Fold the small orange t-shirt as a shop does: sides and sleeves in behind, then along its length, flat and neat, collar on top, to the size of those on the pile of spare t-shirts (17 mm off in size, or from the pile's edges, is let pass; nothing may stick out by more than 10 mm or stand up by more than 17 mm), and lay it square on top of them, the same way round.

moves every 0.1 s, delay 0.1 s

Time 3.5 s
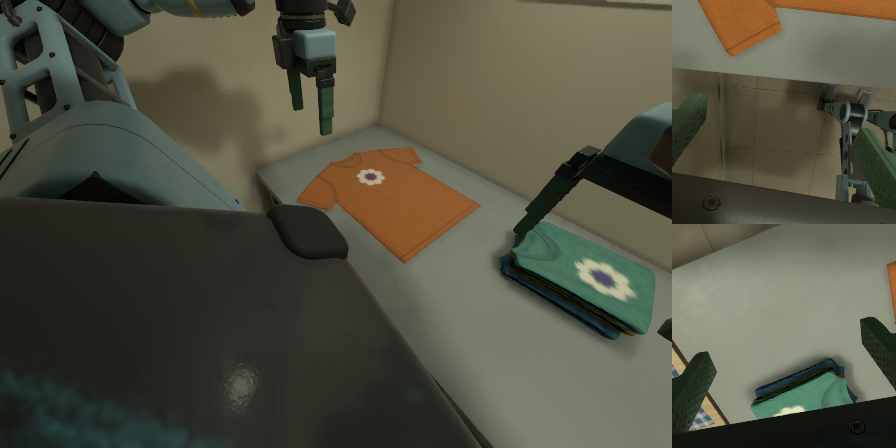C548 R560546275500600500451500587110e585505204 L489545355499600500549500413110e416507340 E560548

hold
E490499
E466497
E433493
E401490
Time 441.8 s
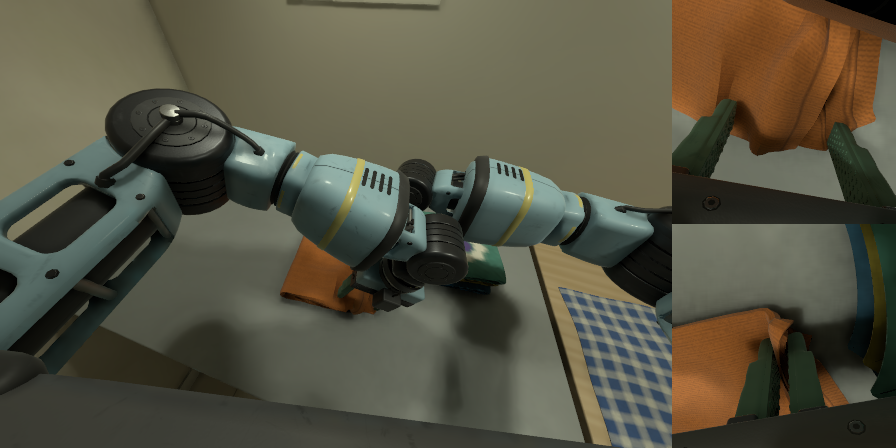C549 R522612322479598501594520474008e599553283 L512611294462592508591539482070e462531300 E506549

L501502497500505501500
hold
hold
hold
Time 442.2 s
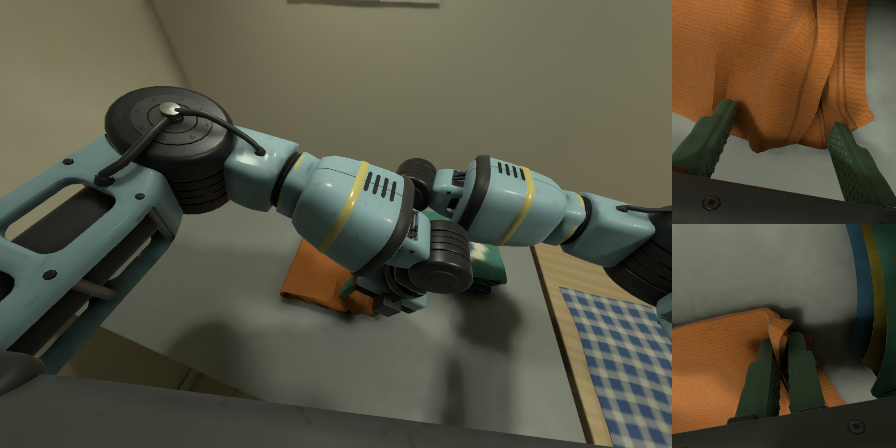C549 R522612322479598501594520474008e599553283 L512610293463592511589539476070e462531300 E506549

L500502500499501499500
L500503500498501497497
L500504500498500495500
L500504500498500494500
L500504500498500494500
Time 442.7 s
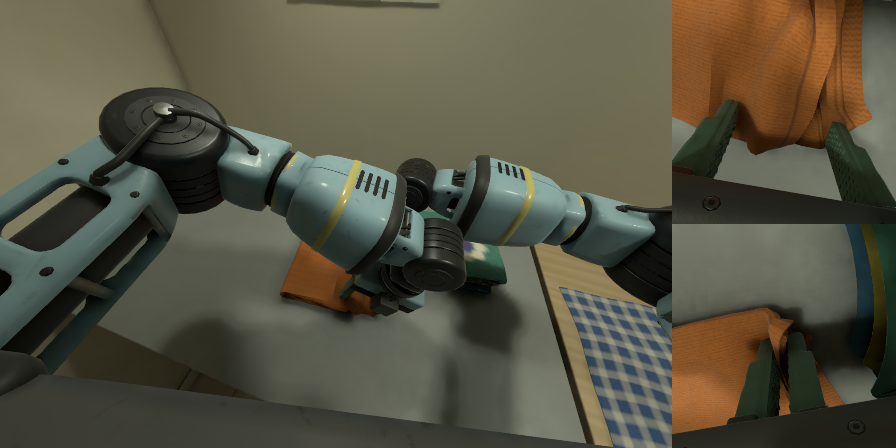C549 R522612322479598501594520474008e599553283 L513611293467594509591534475067e460531301 E506549

L500504500498500493496
L500504500498500493500
L500504500498500493497
L501504500498500493500
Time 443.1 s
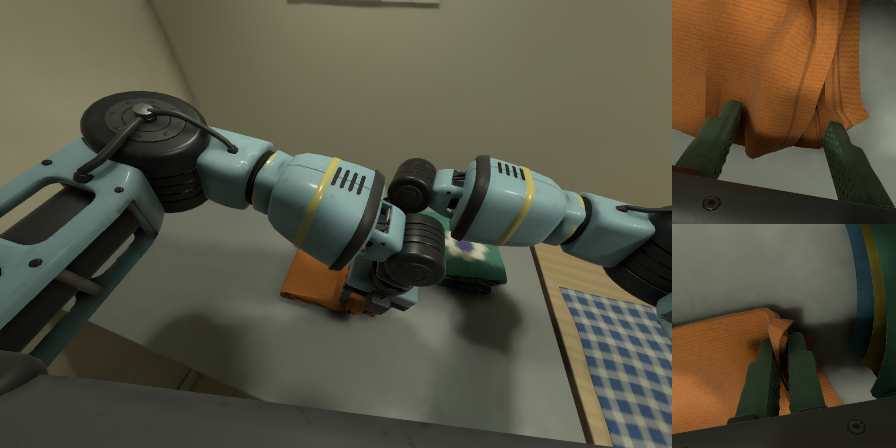C549 R522612322479598501594520474008e599553283 L513612293477597507594524474063e454533302 E506549

L501504500498500493500
L501505500498500493500
L500506500498501494500
L500506500498501495500
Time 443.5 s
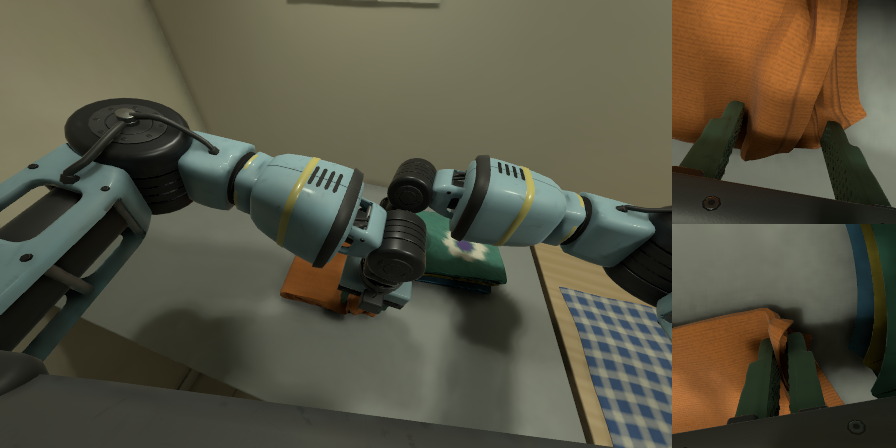C549 R522612322479598501594520474008e599553283 L513613293486599504595514474059e448534303 E506549

L500506500498500496500
L500506500
hold
hold
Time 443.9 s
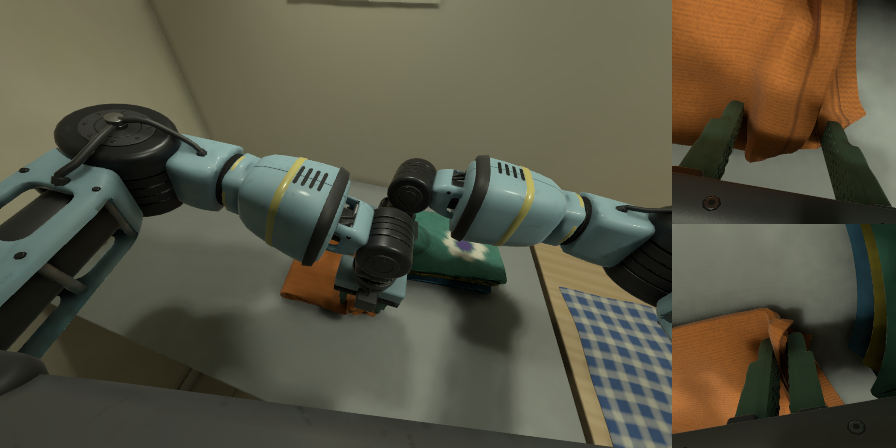C549 R522612322479598501594520474008e599553283 L513614293493600502596508473060e444536304 E506549

L500506501499500499496
L499506501500500500492e500500500
Le500499500
L499506500499500499497
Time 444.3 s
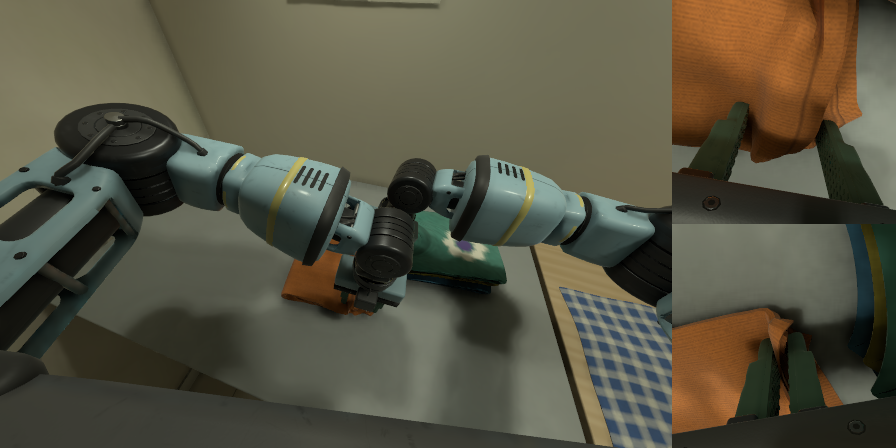C549 R522612322479598501594520474008e599553283 L513614294492600503596509474052e445535304 E506549

L498506500499500499500
L498506500499500500497
L498506501
L498506501499500500497
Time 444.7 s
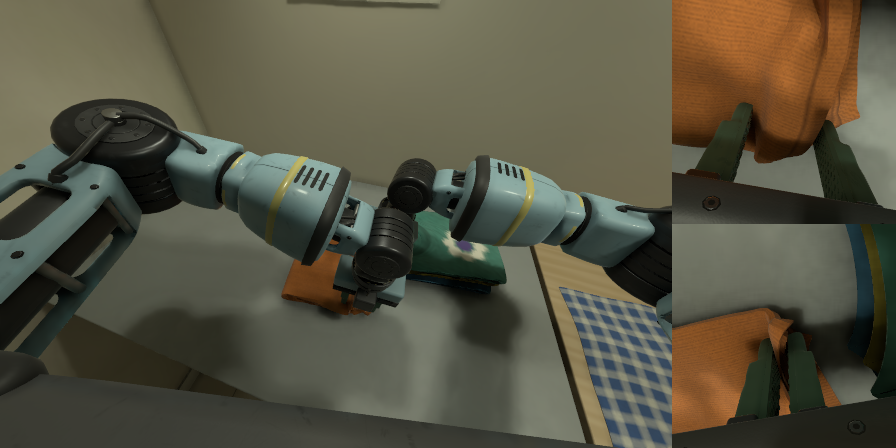C549 R522612322479598501594520474008e599553283 L512614294491600503596509474047e445534304 E506549

L497506501
L498506500500500500496
L497506500
L498506500499500500497
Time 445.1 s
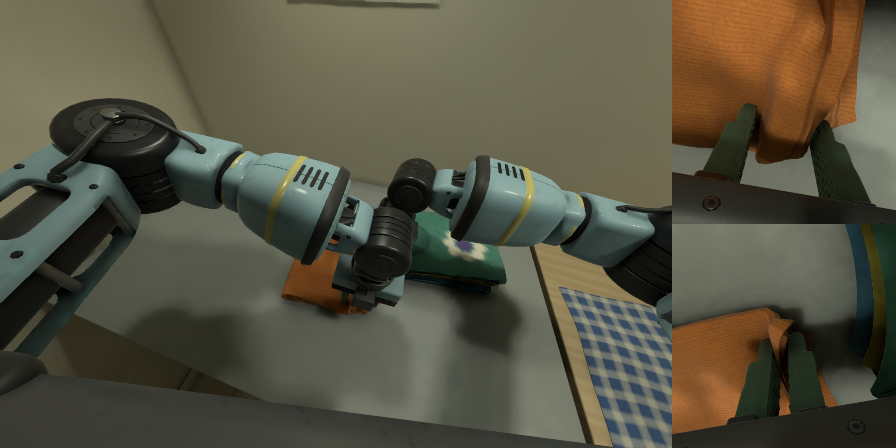C549 R522612322479598501594520474008e599553283 L511614294490599503596510474041e445534304 E506549

L497506501499500500500
L498506501499500500496
L497506501500500501500
L498506500500500501496
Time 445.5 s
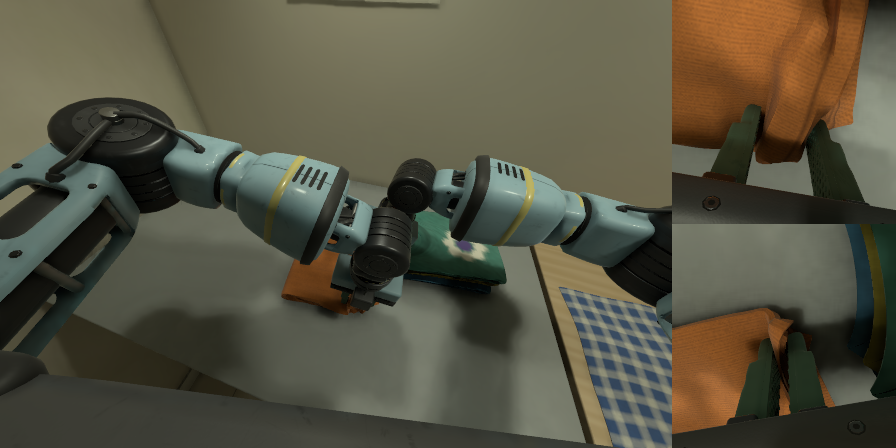C549 R522612322479598501594520474008e599553283 L511614294490599503596511474035e444534304 E506549

L497506500
hold
L498506501
hold
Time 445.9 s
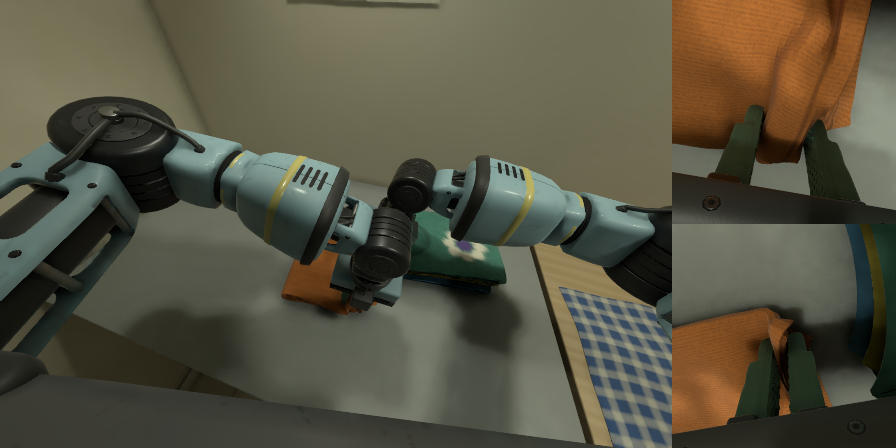C549 R522612322479598501594520474008e599553283 L510614294489599504596512474032e444534304 E506549

L498507500499500501500
hold
hold
L497506501500500500496
L497506501500500501492
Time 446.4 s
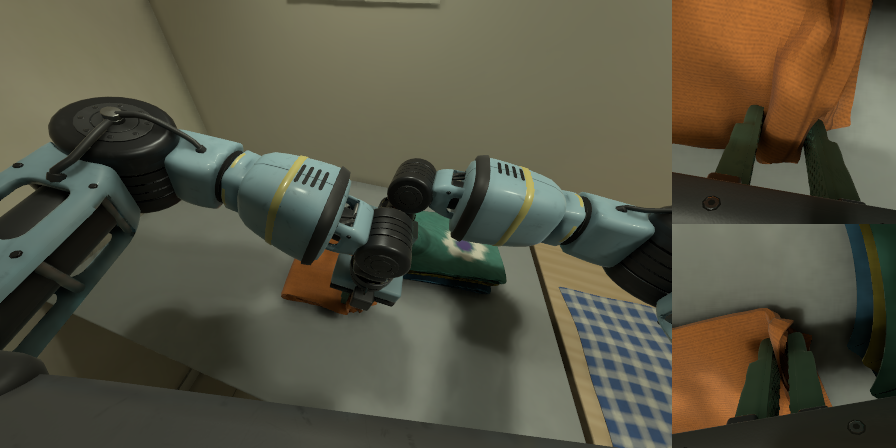C549 R522612322479598501594520474008e599553283 L510614294488599503596513474032e445534304 E506549

L496506501500500502500
L497507500500500502496
hold
L497506500500501502495
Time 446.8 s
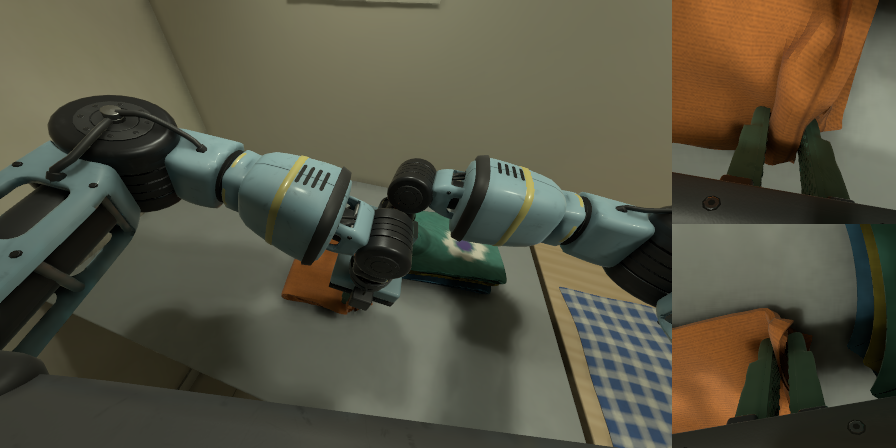C549 R522612322479598501594520474008e599553283 L509614295486599505595515474022e445534304 E506549

L496507501
L497507501499500502495
L496507501500499503500
L496507501500500503494
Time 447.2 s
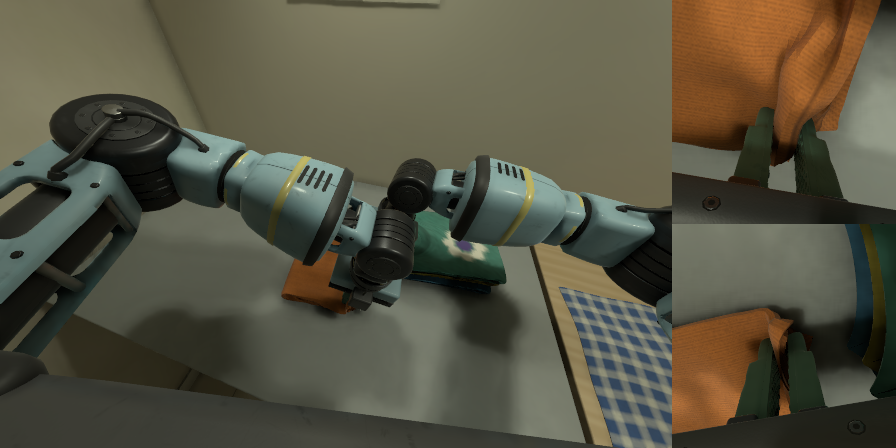C549 R522612322479598501594520474008e599553283 L508614295484599505595517474016e446533304 E506549

L496507501500500502500
L496507501500500502493
L496507501500500502493
L497507500500500502500
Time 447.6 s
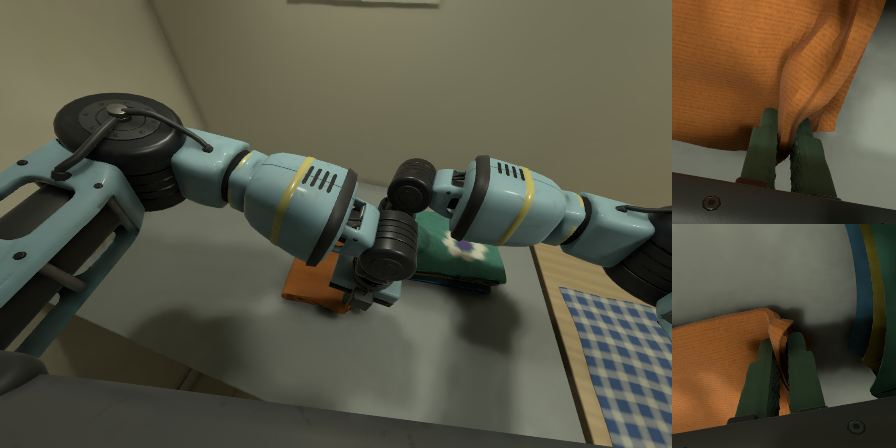C549 R522612322479598501594520474008e599553283 L508614295481598506595520474011e447533303 E506549

hold
L497507500499500501495
hold
hold
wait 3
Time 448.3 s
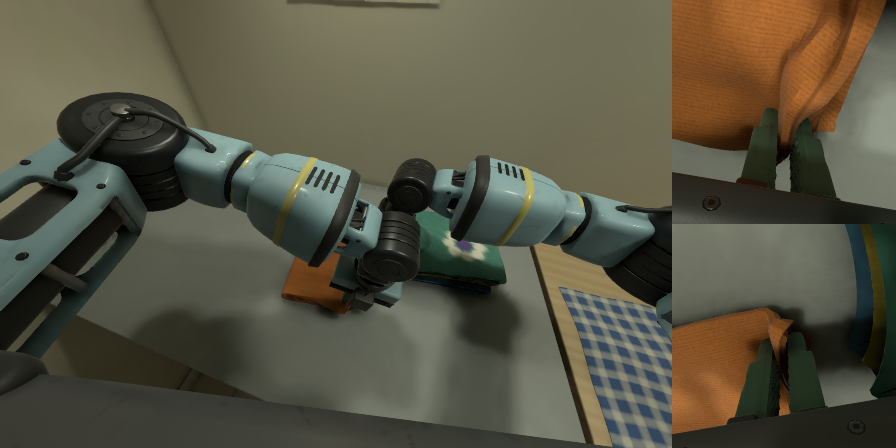C549 R522612322479598501594520474008e599553283 L508614295479598506594522474010e448533303 E506549

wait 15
R500499501 L497504500
R499496501 L498501500499500500500
R498492500 L499497501
R498489500 L499492500499500499500
R498487501 L500489500499500498500
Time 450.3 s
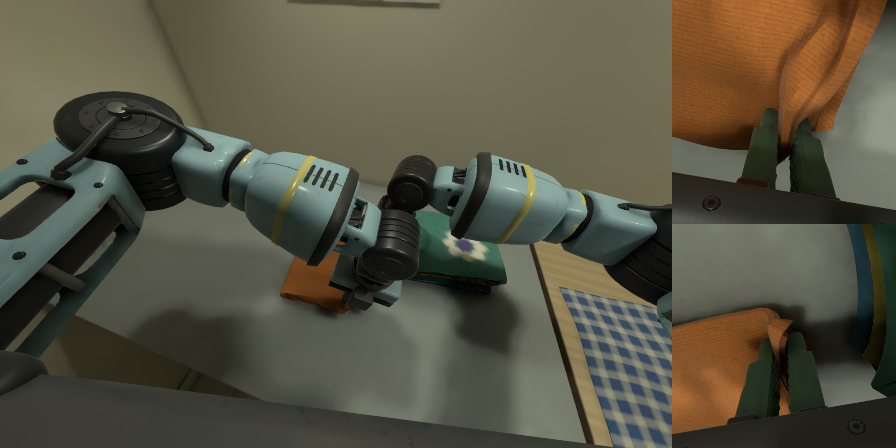C549 R521610322480598501594520474008e599552283 L507613295479598506594521474010e447533303 E506549

R497486501 L501488500
R496486501500500499500 L501489500500500498500e497490499
R497487501500500498500 L500490500500500498500
R497486501499500498500 L500491500499500498500
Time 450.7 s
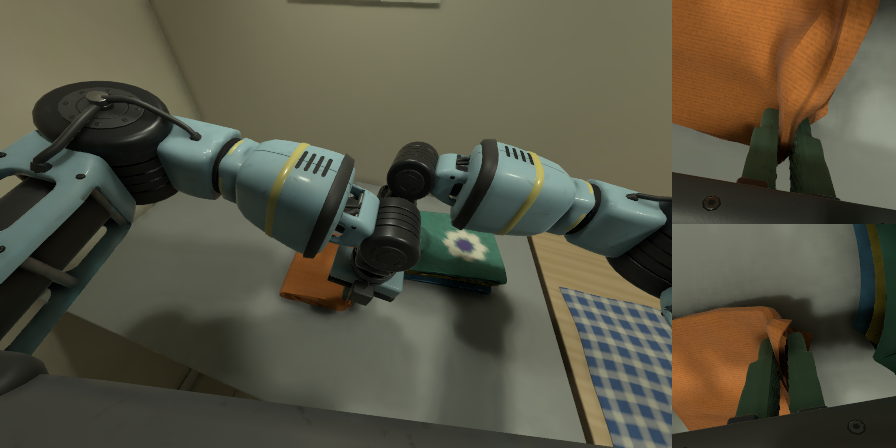C549 R520604322480598501594519474008e598549284 L508608295482598505595519474010e445530303 E506549

R496486501499500498500 L500492499499500498500
R496486501499499498500 L500491499499500498500
R496487501499500498500 L500490500499500498500
R496487501500500497500e492488504 L500490500499500498500
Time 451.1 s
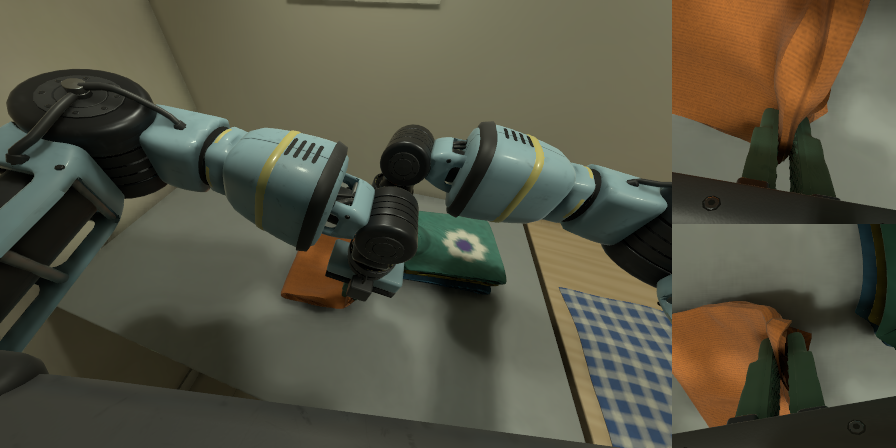C549 R519599323483599500595517474008e595546285 L508605295484599504595516474010e443528303 E506549

R496487501e494487503 L499489500
R496486501499500498500 L498488501500501498500
R496486501499500498500 L498488501
R495487502500500498500 L497489500499500498500
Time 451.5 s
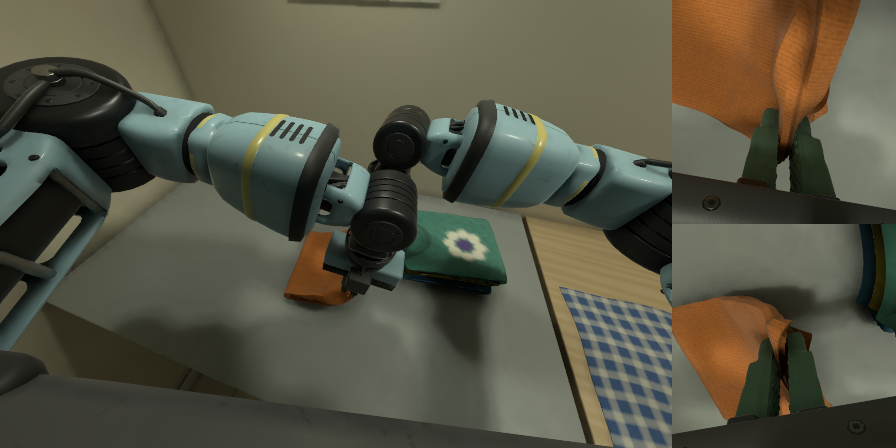C549 R517592323487599499596513474008e592540287 L507599295487599504595513473010e440525303 E506549

R496489501 L497490500499500498500
R497491501499500499500 L497492501
R498494501 L498494501500500499500
R499497501500500499500 L499497500
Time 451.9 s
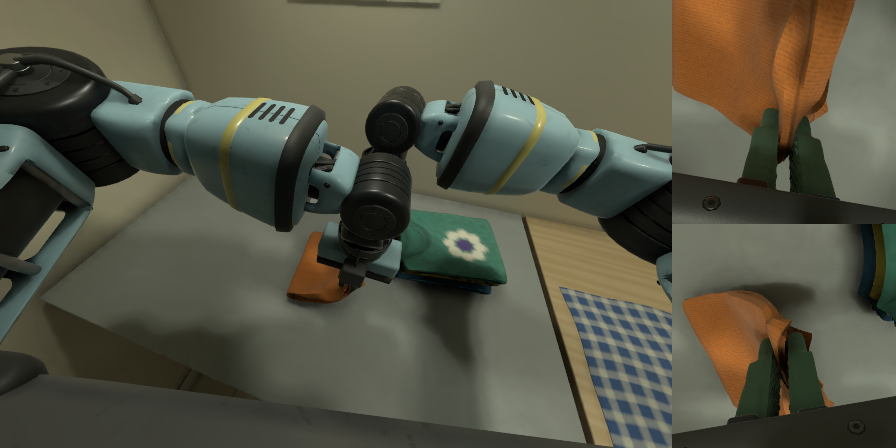C549 R515587323489599499596511473008e589538288 L506595295490599503596510473010e437523302 E506549

hold
hold
R500501500
hold
hold
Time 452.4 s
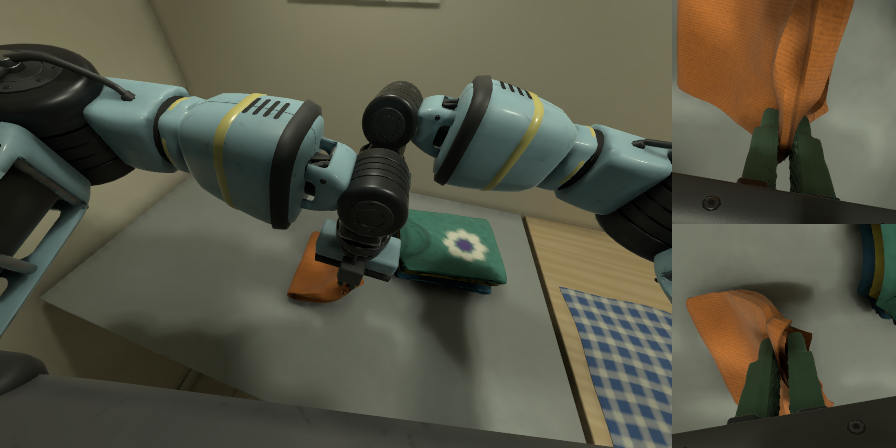C549 R515586324490599499596510473008e588537288 L506594295490599503596510473010e436523302 E506549

hold
R499498500 L500498500
R498495500 L499495500
R497492501 L498492501499500499500
R497491501500500499500 L497491501
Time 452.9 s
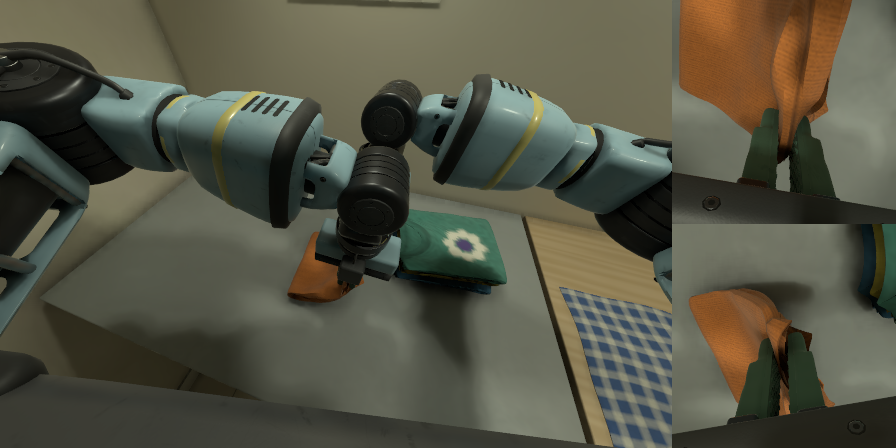C549 R514585324489599499596510473008e587537288 L505593295490599503596510473010e436523302 E506549

R496489501500500498500 L497489501
R495486501 L497487500500500499500
R495484501499500499500 L496485500500500498500e492490497
R495483502499500498500 L496483501499500498500e490490497
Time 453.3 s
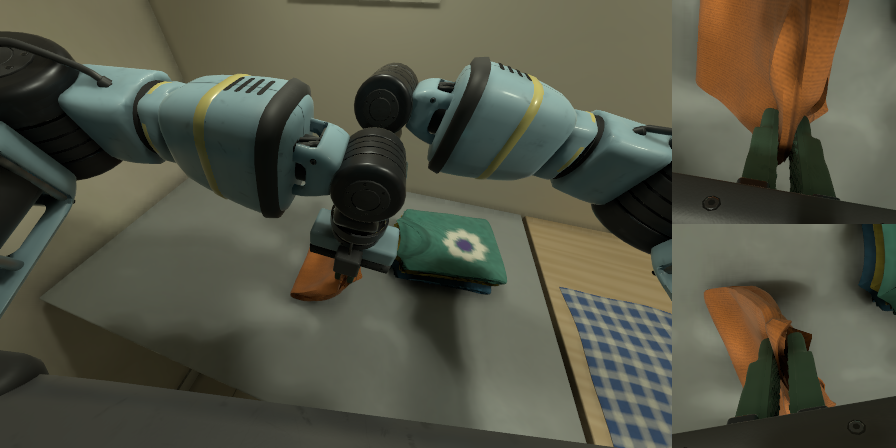C549 R512580324491600499596508473008e585534289 L504588296492600502596509473010e433521301 E506549

R495481502499500498500 L496481501499500498500e491492497
R496479501500500497500 L496479501499500497500e489490496
R497477500500500497500 L498477500499500496500e489491496
R498475500499500498500 L499475500499500496500
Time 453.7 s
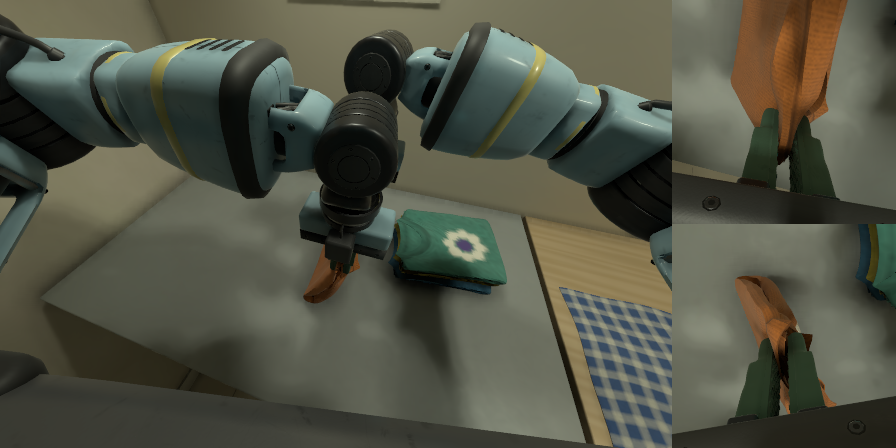C549 R511574325494600497596505473008e580529289 L503581296494600502596506473010e429516300 E506549

R499475501499500498500 L499475500498500496500
R500474501500500498500 L499474500498500495500
R500475500499500497500 L499475500498500494500
R499477500499500497500e490483497 L499477500498500493500
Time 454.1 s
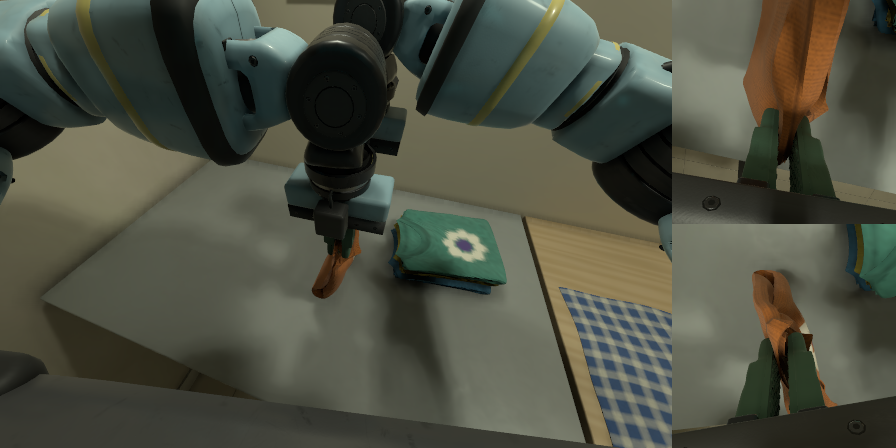C549 R510561325497600497596502473008e576523289 L502569296502600499596498473010e424513298 E506549

R500481501499500497500e492480495 L501482501498500493500
R504485503499500496500e493479494 L504485502498500493500
R510488506499500495500e493485496 L510487505497500492500
R516488510499500495500e497487495 L515488510497500492500
